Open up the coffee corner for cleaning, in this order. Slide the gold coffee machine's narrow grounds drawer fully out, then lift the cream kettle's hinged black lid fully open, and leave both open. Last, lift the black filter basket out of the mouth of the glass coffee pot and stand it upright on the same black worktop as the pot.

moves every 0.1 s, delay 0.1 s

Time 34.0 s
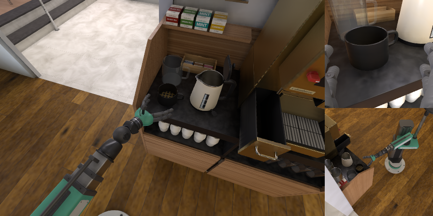C556 R498654360561521577578500438126t519426646i518574647m482574647r482426647e448641291

done
